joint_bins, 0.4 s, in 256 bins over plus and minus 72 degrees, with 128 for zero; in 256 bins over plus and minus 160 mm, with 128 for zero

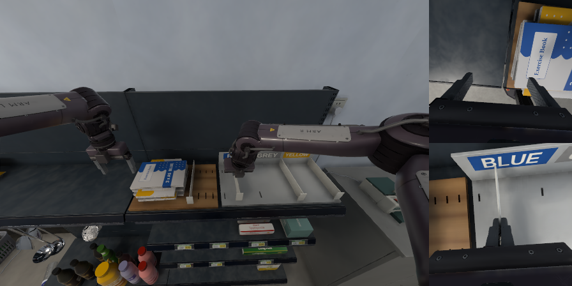R joints 109 30 -112 99 -65 -9 -22, 584 -115 1117, 42 0 -91, -1 -100 0, 2. L joints 131 39 -143 79 -72 35 -58, 558 353 1182, 0 0 -100, 0 -100 0, 100. Torso joints 867. Base. Camera 146 -4 1595, 81 -4 -58, -4 -100 0

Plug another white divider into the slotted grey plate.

130 151 124 132 133 128 108 0 128 128 128 128 128 128 128 232 128 128 128 128
